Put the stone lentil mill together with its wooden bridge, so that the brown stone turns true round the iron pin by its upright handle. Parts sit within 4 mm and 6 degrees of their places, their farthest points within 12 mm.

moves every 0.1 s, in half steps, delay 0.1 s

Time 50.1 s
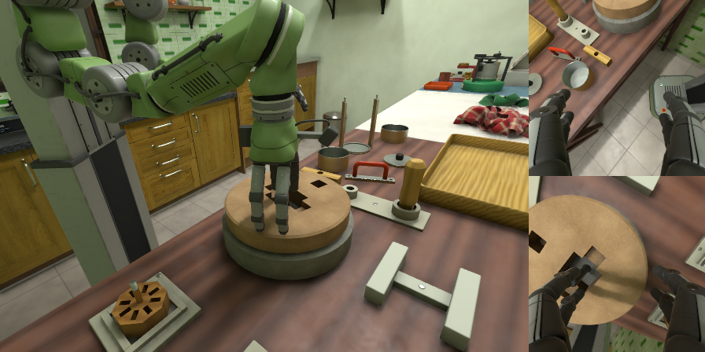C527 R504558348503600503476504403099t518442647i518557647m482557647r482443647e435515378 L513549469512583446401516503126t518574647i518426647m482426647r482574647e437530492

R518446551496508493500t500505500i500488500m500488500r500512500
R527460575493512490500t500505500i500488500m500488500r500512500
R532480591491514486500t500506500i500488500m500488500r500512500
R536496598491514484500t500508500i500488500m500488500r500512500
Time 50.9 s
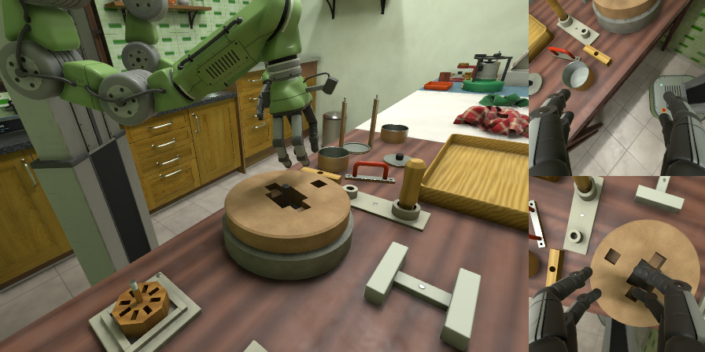C527 R518550381519598490459499409055t518459647i518530647m482530647r482469647e435519388 L513549469512583446401516503126t518574647i518426647m482426647r482574647e437530492

R536520598493516483500t500512500
R536522596493516483500t500507498i500488497m500488497r500513497
R535526594493514483500t500502500i500499500m500499500r500501500
R537534591493514483500t500502500
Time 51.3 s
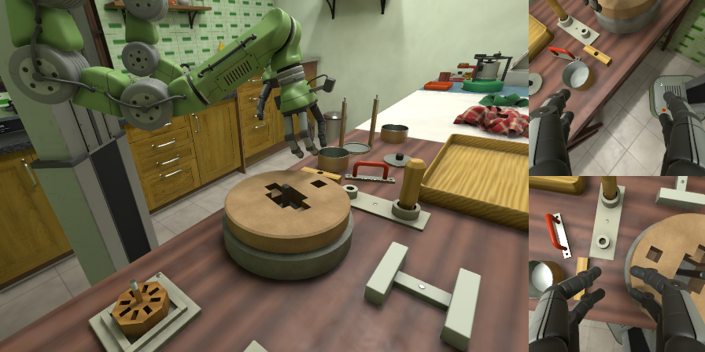C527 R527555401528594482448499414037t518471646i518524646m482524646r482477646e439524396 L513549469512583446401516503126t518574647i518426647m482426647r482574647e437530492

R535544586493512485500
R528554571494510487500
R520562552495508491500
R509558531498506494500
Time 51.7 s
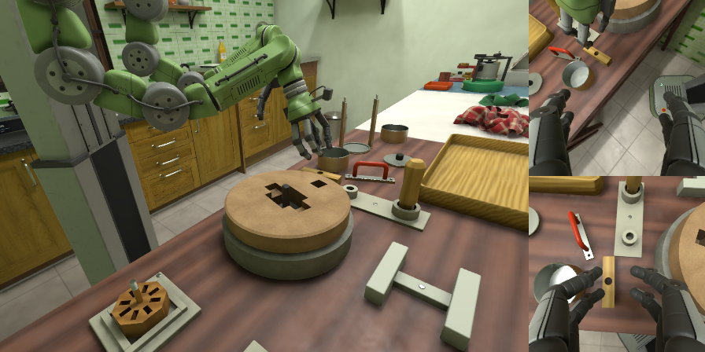C527 R534565418535590474441499419039t518473647i518527647m482527647r482473647e443527404 L514549469512583446401516503126t518574647i518426647m482426647r482574647e437530492

R504546511
R500530500501500497500
R497516497
hold
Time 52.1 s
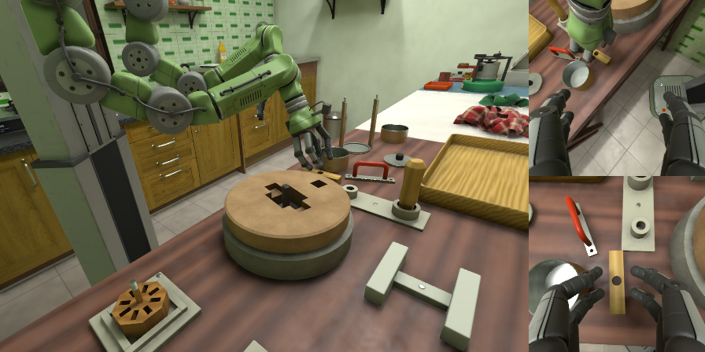C527 R536574421536589472440500420039t518473647i518527647m482527647r482473647e444530406 L513549469512583446401516503126t518574647i518426647m482426647r482574647e437530492

R497500499
hold
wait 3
R497500497
R499500496
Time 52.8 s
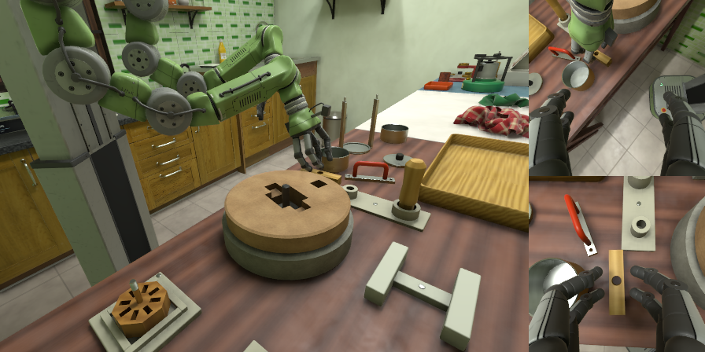C527 R535574421536589473440500420039t518473647i518527647m482527647r482473647e443530406 L513549469512583446401516503126t518574647i518426647m482426647r482574647e437530492

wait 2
R497498499
hold
R497500499
R498504501
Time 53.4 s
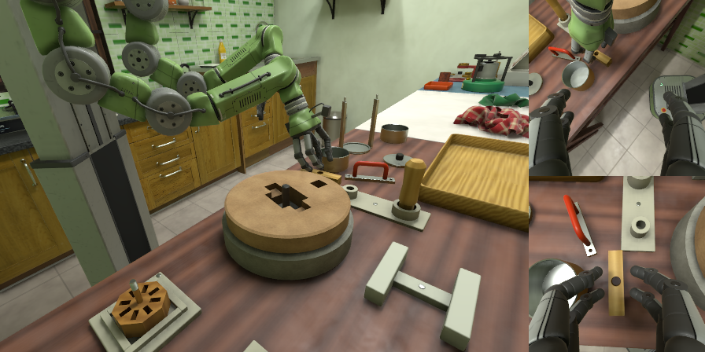C527 R536574421536589473440500420039t518473647i518527647m482527647r482473647e443531406 L513549469512583446401516503126t518574647i518426647m482426647r482574647e437530492

R496510501
R496516501
R496520501
R498522501
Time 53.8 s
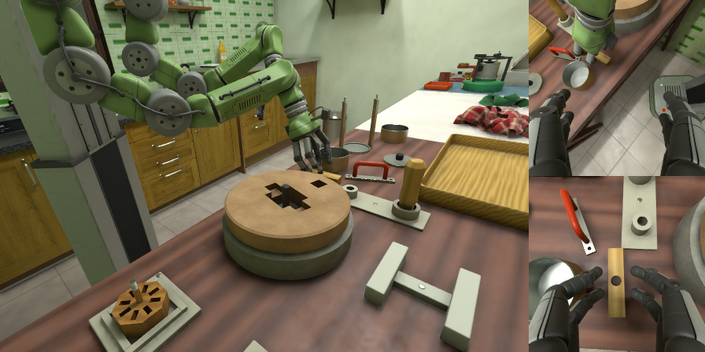C527 R535577421536589473440500420039t518473647i518527647m482527647r482473647e443531406 L513549469512583446401516503126t518574647i518426647m482426647r482574647e437530492

R498518501
R497512499500500500500
hold
hold
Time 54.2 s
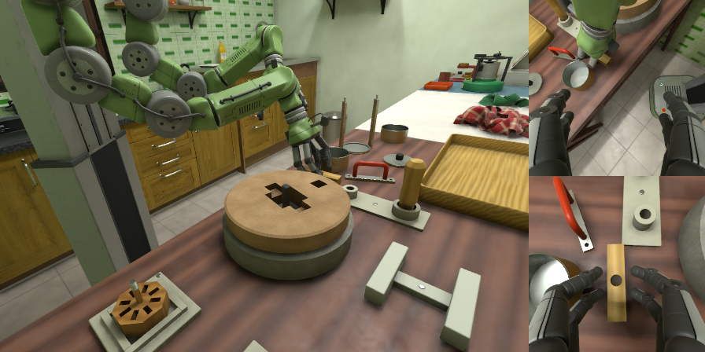C527 R535581421536589472440500420039t518473647i518527647m482527647r482473647e443532406 L513549469512583446401516503126t518574647i518426647m482426647r482574647e437530492

hold
Rm500493502r500507502
hold
Rm500492501r500508501
Rm500489499r500511499
